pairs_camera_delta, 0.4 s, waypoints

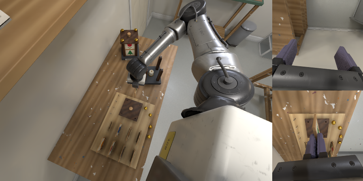R 2 -37 658, 0 37 93, 99 16 -6, 4. L -346 638 365, 0 37 93, -46 82 -32, 94. Base. Head -62 68. Camera 861, 0 -37 -93

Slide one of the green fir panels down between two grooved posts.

R: position x=+96 y=-120 z=+0 rotation rx=+0.3 ry=-1.9 rz=-4.5 grip=-4 | L: position x=+0 y=+0 z=+0 rotation rx=-0.1 ry=+0.0 rz=+0.0 | base forward=+0 left=+0 turn_left=+0.0
